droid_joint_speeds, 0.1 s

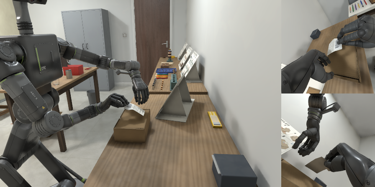R joints 27 2 -82 78 -88 -88 93, 451 53 158, 95 -20 -22, 24 7 97, 0, tips 15 40 124, 21 51 126, 4 52 125, -12 48 121, -27 49 110. L joints 56 43 -63 91 80 -56 -20, 503 148 136, -2 -4 -100, -53 85 -2, 30, tips 15 -25 124, 21 -70 125, 4 -70 125, -13 -70 122, -27 -71 109. Torso joints 379. Base. Camera 662 -906 535, -13 94 -31, 99 12 -4

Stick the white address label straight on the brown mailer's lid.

[-0.06, -0.08, 0.01, -0.28, -0.05, -0.08, 0.34, 1.00, 0.000, 0.000, 0.000, 0.000, 0.000, 0.000, 0.000, 0.000, 0.000, 0.000, 0.000, 0.000, 0.000, 0.000, 0.000, 0.00, 0.00, 0.00, 0.00, 0.00, 0.00, 0.00, 0.69, 0.000, 0.000, 0.000, 0.000, 0.000, 0.000, 0.000, 0.000, 0.000, 0.000, 0.000, 0.000, 0.000, 0.000, 0.000, 0.000, 0.000, 0.000, 0.00]
